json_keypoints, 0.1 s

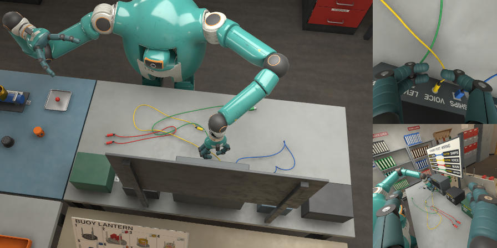R 336 -296 442, 46 88 -14, 85 -48 -22, 126, tips 0 -75 146, 12 74 147, -12 74 147. L 498 283 58, 16 1 -99, -30 95 -4, 20, tips 0 19 130, 12 -18 130, -12 -18 131. Base. Camera 1055 241 1469, -44 -6 -90, -12 99 -1
{"right": {"points": [280.3, -400.7, 459.0, 273.7, -260.4, 458.1, 397.5, -330.8, 425.6], "thumb": [0.0, -74.9, 145.6], "index": [11.5, 73.6, 146.7], "middle": [-11.5, 73.6, 146.7]}, "left": {"points": [479.2, 281.9, 177.0, 492.1, 301.6, 57.6, 504.2, 263.5, 59.3], "thumb": [0.0, 19.0, 129.5], "index": [11.5, -18.3, 130.5], "middle": [-11.5, -18.0, 130.7]}, "base": [0.0, 0.0, 0.000]}

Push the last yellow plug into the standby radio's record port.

{"right": {"points": [280.5, -400.8, 458.9, 274.0, -260.5, 458.0, 397.7, -331.0, 425.5]}, "left": {"points": [442.5, 259.8, 173.6, 446.4, 277.9, 53.3, 468.7, 244.8, 55.7], "thumb": [0.0, 19.7, 129.4], "index": [11.5, -18.4, 130.5], "middle": [-11.5, -18.6, 130.5]}}
